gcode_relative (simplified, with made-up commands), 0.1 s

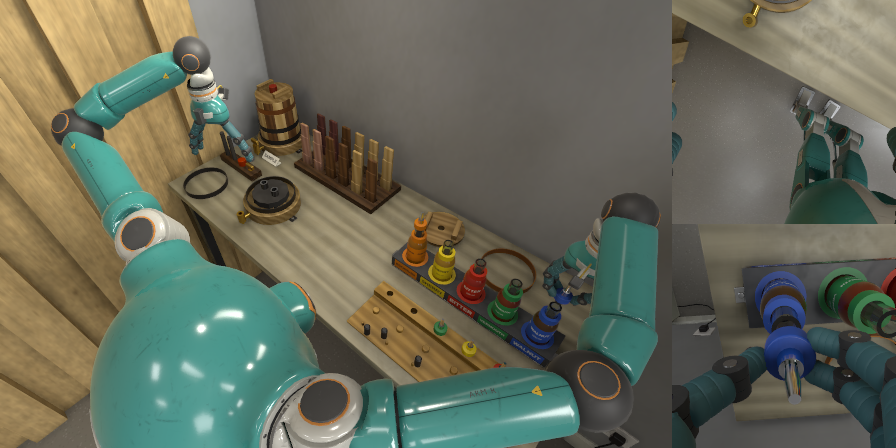R 574 -377 1035, 0 4 -100, 1 100 4, 21, tips 0 -17 144, 12 22 146, -12 19 146. L 306 399 1173, 0 0 -100, 42 -91 0, 126, tips 0 75 145, 12 -74 147, -12 -74 147. Base. Camera -46 -370 1726, 47 51 -72, 70 -72 -5

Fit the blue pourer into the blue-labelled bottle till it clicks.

T1 G91 G1 X0.0 Y0.0 Z-2.0 A0.0 B0.0 C0.0 S5.9
